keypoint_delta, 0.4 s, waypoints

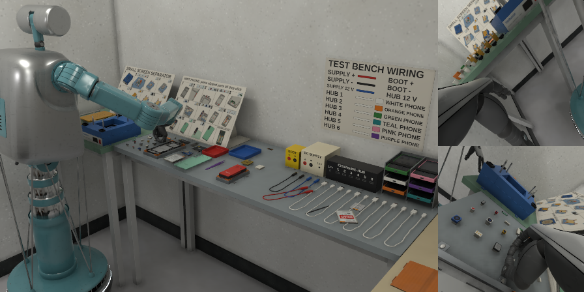R -288 739 1994, 0 100 0, -64 0 77, 0, tips 18 37 106, 20 52 108, 7 44 66. L -938 823 2010, 0 100 0, -67 0 -75, 96, tips 15 12 123, 21 -106 124, 4 -106 125. Base. Camera 1543, 0 36 93, 100 1 0

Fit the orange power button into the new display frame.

R500473500501499500501499500t500507497i501494497m500500497 B500500500
